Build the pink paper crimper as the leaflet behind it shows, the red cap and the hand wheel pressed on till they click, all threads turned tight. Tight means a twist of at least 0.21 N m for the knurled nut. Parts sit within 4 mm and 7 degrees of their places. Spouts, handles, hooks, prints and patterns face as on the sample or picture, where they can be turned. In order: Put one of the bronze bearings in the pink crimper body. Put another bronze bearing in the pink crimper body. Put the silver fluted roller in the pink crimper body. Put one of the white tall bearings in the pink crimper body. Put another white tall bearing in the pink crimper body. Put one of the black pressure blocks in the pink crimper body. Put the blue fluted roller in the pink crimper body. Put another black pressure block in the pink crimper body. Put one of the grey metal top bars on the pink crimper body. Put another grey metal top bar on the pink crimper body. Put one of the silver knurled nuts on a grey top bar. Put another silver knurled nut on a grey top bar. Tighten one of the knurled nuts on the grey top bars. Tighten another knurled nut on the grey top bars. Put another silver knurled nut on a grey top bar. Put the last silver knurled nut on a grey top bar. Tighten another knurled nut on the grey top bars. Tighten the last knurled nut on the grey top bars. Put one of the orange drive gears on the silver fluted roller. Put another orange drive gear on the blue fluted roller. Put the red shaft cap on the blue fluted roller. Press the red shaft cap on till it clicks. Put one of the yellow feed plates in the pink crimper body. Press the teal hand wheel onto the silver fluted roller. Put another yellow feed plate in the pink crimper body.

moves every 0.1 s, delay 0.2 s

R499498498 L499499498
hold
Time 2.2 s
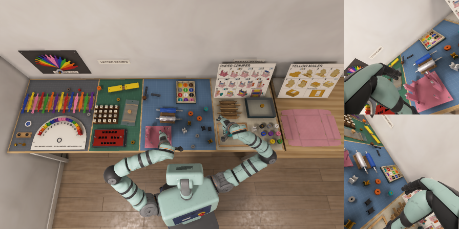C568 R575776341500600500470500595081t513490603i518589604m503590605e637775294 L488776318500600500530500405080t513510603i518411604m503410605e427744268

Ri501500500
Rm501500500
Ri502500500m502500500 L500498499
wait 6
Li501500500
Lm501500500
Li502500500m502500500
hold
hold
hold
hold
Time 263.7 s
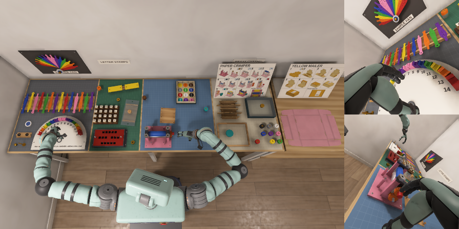C568 R521819334485599500407486533071t513497605i520581605m505581605e599790275 L306818342500600500555500417059t513497605i520425606m505425605e342754255

R503497494511491491500
R503497494510491491500
R502497495509492492500
hold
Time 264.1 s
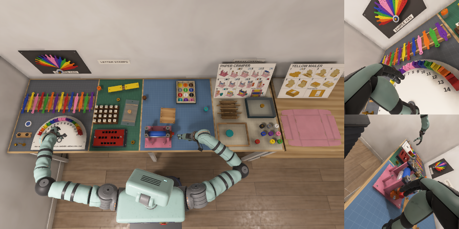C568 R522818332498599516402496518071t513497605i520581605m505581605e600787276 L306818342500600500555500417059t513497605i520425606m505425605e342754255

R501499498502499499500
R501499499
hold
hold
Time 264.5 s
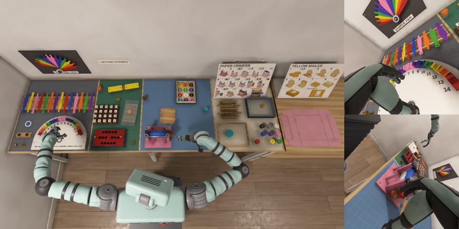C568 R522818332503597523401501512071t513497605i520581605m505581605e600786276 L306818342500600500555500417059t513497605i520425606m505425605e342754255

hold
R501499498
hold
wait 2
B502498497
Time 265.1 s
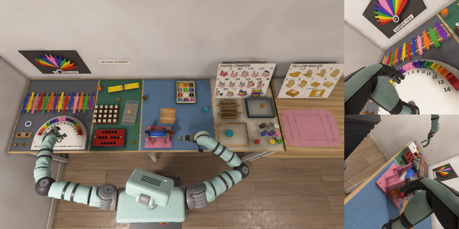C568 R522818332503597523401500512071t513497605i520581605m505581605e600786276 L306818342500600500555500417059t513497605i520425606m505425605e342754255

B509493490
B519485480
R504501503499500501500 B528478470
B536471461
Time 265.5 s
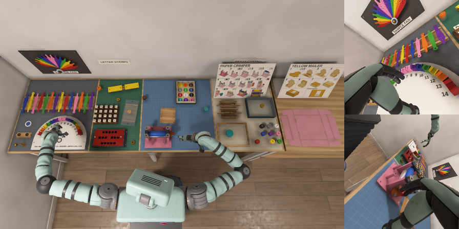C568 R526817332504597523401501514071t513497605i520581605m505581605e602786276 L310818347500600500553500415059t513497605i520425606m505425605e343754258

B542466454
R502500500 B546462449
B548460447
B548460447
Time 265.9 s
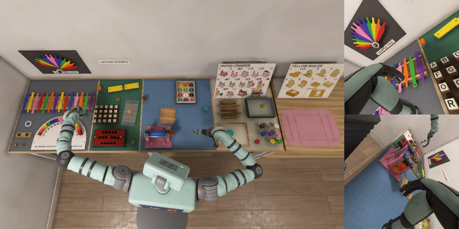C568 R554818343506598521404500527071t513497605i520581605m505581605e619786275 L342819385500600500542500409059t513497605i520425606m505425605e360754288

B545463450
B541466454
B536470460
B529477468
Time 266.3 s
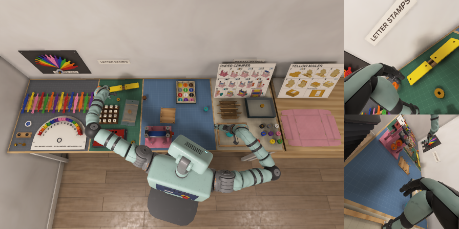C568 R589818349509598520409500541071t513497605i520581605m505581605e643786272 L387818424500600499527500404059t513497605i520425606m505425605e390754326

B520485478
B510492489
hold
hold
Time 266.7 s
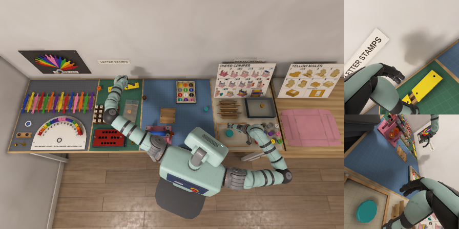C568 R609819349510598519413500549071t513497605i520581605m505581605e658786268 L413818442499600500519500402059t513497605i520425606m505425605e411753347

hold
hold
hold
hold
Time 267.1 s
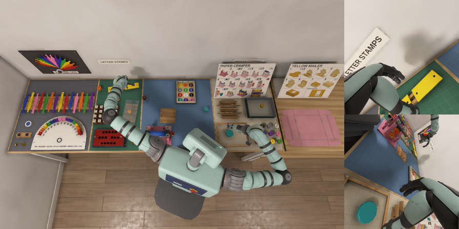C568 R608818349511597519413500549071t513497605i520581605m505581605e659786267 L413818442500600500519500402059t513497605i520425606m505425605e412753348

hold
hold
hold
R500500499 L500499500
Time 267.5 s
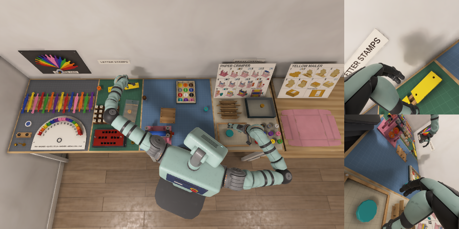C568 R609818349511598519413500549071t513497605i520581605m505581605e659786268 L414818442500600500519500402059t513497605i520425606m505425605e412754348

R501505500 L502503506
R501512500 L503508512
R501522501500501500500 L503516521
R501531501 L503525528
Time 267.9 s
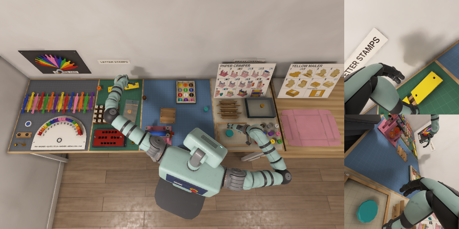C568 R609820349511598519413500549071t513497605i520581605m505581605e659787268 L414820444500600500519500402059t513497605i520425606m505425605e413755350

R501535501501501500500 L503535521501501500500
R501536501 L502542510
R500533499 L500541502
R500528498 L500535499
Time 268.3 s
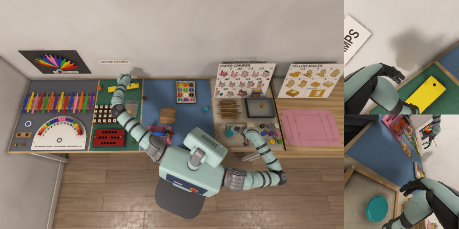C568 R609834350511597519414500550071t513497605i520581605m505581605e656795266 L415833454501600500518500402059t513497605i520425606m505425605e419765360

R500520499 L500525499
R500513499 L500516499
R500506499 L501507499
hold
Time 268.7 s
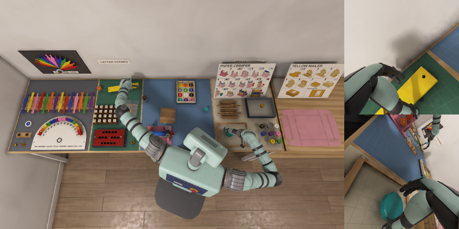C568 R609846350511597520414500550071t513497605i520581605m505581605e654803265 L415848455500600500518500402059t513497605i520425606m505425605e422775363

L500498498
hold
hold
hold
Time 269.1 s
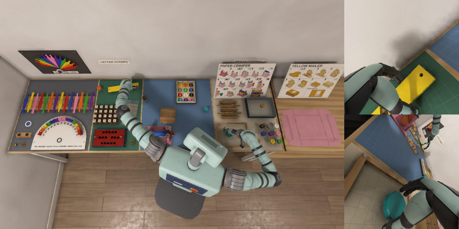C568 R609847350511597520414500551071t513497605i520581605m505581605e653804265 L415849455500600500518500402059t513497605i520425606m505425605e423777364

hold
R501498500
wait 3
Lt500495500i500504500m500505500
L501499499
L501499499500500501500t500495500i500504500m500505500
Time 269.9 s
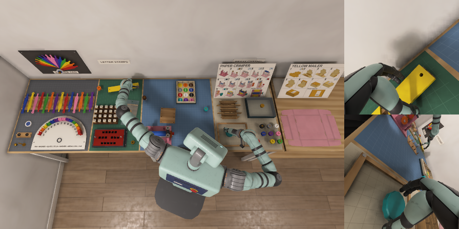C568 R609847351511597520414500551071t513497605i520581605m505581605e653804265 L415849455500600500518500402059t513497605i520425606m505425605e423777364

Lt500495500i500504500m500505500
Lt500496500i500504500m500505500
Lt500496500i500505500m500505500
Lt500501500i500505500m500500499
